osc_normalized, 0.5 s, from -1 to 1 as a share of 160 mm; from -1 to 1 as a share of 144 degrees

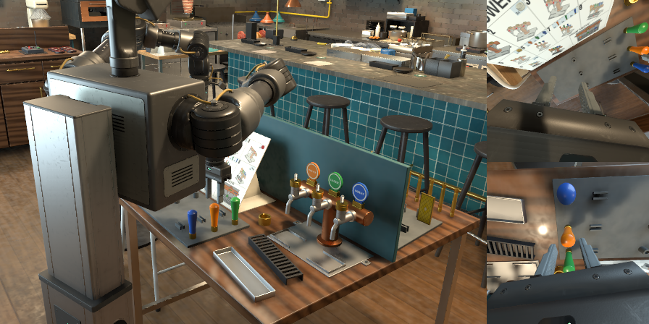R 416 31 137, 0 0 -100, 11 99 0, 43. L 610 261 312, 0 0 -100, -86 -51 0, 44. Base. Camera -696 -880 817, 76 54 -36, 59 -81 2

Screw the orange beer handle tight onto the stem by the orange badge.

[0.006, -0.005, -0.249, 0.000, 0.000, 0.000, 0.22, 0.000, 0.000, 0.000, 0.000, 0.000, 0.000, 0.20, 0.000, 0.000, 0.000]
